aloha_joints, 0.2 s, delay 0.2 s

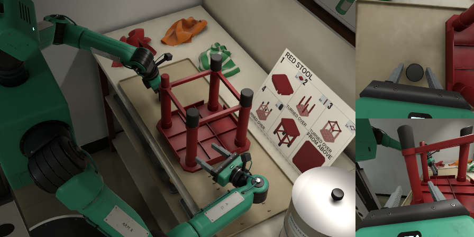R joints 27 25 -20 73 -59 99 -87, 557 -169 123, -32 95 0, 95 32 0, 71. L joints 49 49 -68 108 -136 71 49, 600 238 42, 40 -6 -92, -15 -99 0, 61. Torso joints 679. Base. Camera -1 -1039 1378, 32 61 -73, 89 -46 0
[0.850, 0.854, -1.193, 1.878, -2.369, 1.241, 0.849, 0.56, 0.475, 0.444, -0.341, 1.269, -1.022, 1.736, -1.525, 0.65, 0.679, 0.000, 0.000, 0.000]

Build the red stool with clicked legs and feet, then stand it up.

[0.837, 0.845, -1.201, 1.856, -2.387, 1.219, 0.849, 0.56, 0.475, 0.443, -0.341, 1.266, -1.023, 1.736, -1.527, 0.65, 0.680, 0.000, 0.000, 0.000]
